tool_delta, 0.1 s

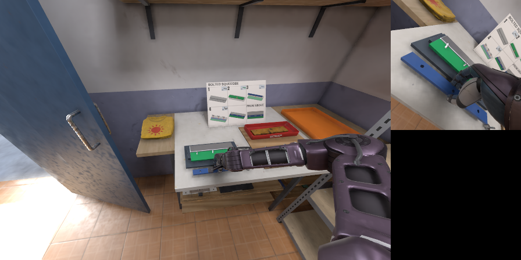R 105 520 366, 1 100 -1, -13 1 99, 19, tips 13 24 104, 20 55 105, 6 56 105, -8 34 51, -17 33 46. Base. Camera 554, 0 62 78, 100 0 0

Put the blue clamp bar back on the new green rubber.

R500539466500500501485t502524490i498487496m499488495r500500498l500500498 B500500500
